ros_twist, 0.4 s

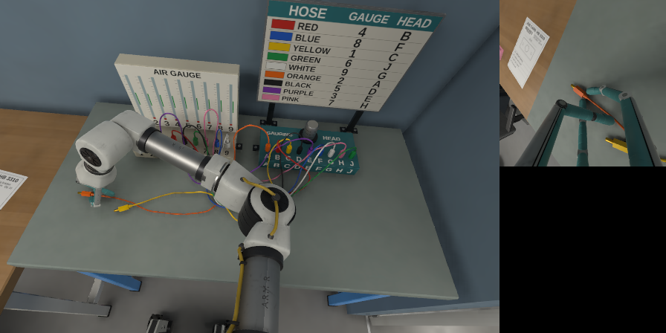R 527 250 16, 1 51 -86, -2 -86 -51, 44, tips 0 53 154, 13 8 200, -14 8 199. Base. Camera 236 -191 692, 54 -1 -84, 7 -100 6

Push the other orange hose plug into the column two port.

twist: {linear: {x: 0.000, y: 0.001, z: -0.005}, angular: {x: 0.00, y: 0.00, z: 0.00}}
gripper: {position: 0.047}
thumb: {thumb_x: 0.000, thumb_y: 0.000, thumb_z: 0.000}
index: {index_x: 0.003, index_y: 0.008, index_z: 0.004}
middle: {middle_x: -0.001, middle_y: 0.010, middle_z: 0.005}
cmd_vel: {linear: {x: 0.000, y: 0.000}, angular: {z: 0.000}}
